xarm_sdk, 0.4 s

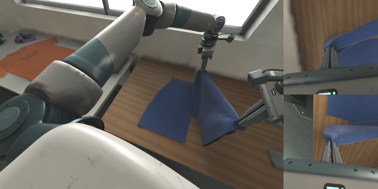R 418 -186 1088, 2 -11 -99, 98 19 0, 5. L 767 -16 980, 5 -25 -97, -98 -19 -1, 3. Base. Head 32 54. Camera 119 37 1434, 50 31 -81, 53 -85 0
right.set_servo_cartesian([417.9, -186.4, 1088.4, -180.0, 6.5, 100.9])
right.set_gripper_position(33)
left.set_servo_cartesian([767.1, -15.9, 979.9, -179.5, -14.6, -79.3])
left.set_gripper_position(22)
base.move(0.0, 0.0, 0.0)
head.move(32.0, 53.9)

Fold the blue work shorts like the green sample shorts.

right.set_servo_cartesian([402.7, -117.9, 1101.8, -180.0, 9.2, 100.5])
right.set_gripper_position(0)
left.set_servo_cartesian([761.4, 16.5, 974.1, -179.9, -17.3, -79.5])
left.set_gripper_position(33)
